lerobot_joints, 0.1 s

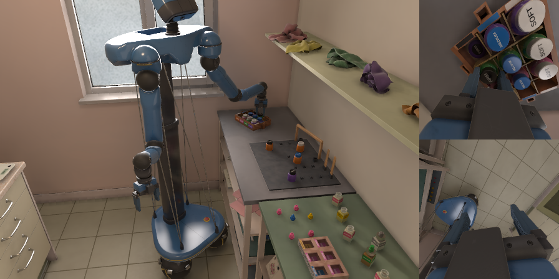R joints 45 1 116 0 -113 -45, 336 -470 992, 5 -5 -100, 0 -100 5, 94. L joints 91 34 57 0 -91 -148, 73 768 930, 0 0 -100, -84 -55 0, 42. Torso joints 800. Base. Camera 1309 -1026 1947, -61 61 -50, 71 70 -2
{"right_j1.pos": 45.0, "right_j2.pos": 1.4, "right_j3.pos": 115.8, "right_j4.pos": 0.1, "right_j5.pos": -113.2, "right_j6.pos": -44.9, "right_grip.pos": 100, "left_j1.pos": 90.9, "left_j2.pos": 34.1, "left_j3.pos": 56.9, "left_j4.pos": 0.2, "left_j5.pos": -91.0, "left_j6.pos": -147.5, "left_grip.pos": 45, "t1.pos": 800.1, "forward.pos": 0.0, "left.pos": 0.0, "turn_left.pos": 0.0}

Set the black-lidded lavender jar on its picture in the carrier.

{"right_j1.pos": 45.0, "right_j2.pos": 1.4, "right_j3.pos": 115.8, "right_j4.pos": 0.1, "right_j5.pos": -113.2, "right_j6.pos": -44.9, "right_grip.pos": 100, "left_j1.pos": 90.8, "left_j2.pos": 33.7, "left_j3.pos": 60.3, "left_j4.pos": 0.2, "left_j5.pos": -94.0, "left_j6.pos": -147.4, "left_grip.pos": 57, "t1.pos": 800.1, "forward.pos": 0.1, "left.pos": -0.1, "turn_left.pos": 0.0}
